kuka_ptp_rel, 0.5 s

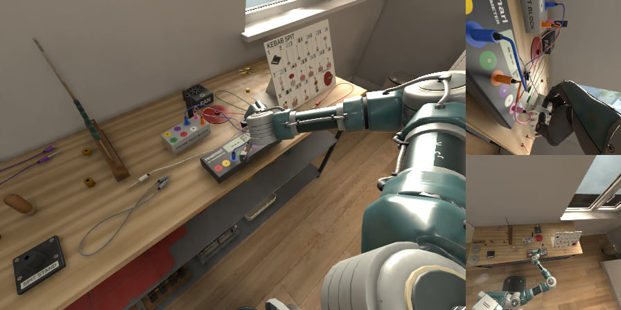R joints 97 70 -123 110 15 -68 42, 553 -432 111, 14 -78 -60, 98 18 0, 1, tips 18 35 106, 19 57 107, 6 45 63, -10 43 56, -22 42 51. Torso joints 637. Base. Camera 120 -44 595, 56 -33 -76, -51 -86 0

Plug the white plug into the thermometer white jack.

PTP_REL {A1 -4.37, A2 -1.74, A3 -0.44, A4 -2.89, A5 -3.58, A6 0.63, A7 4.23}
GRIP(0.3)
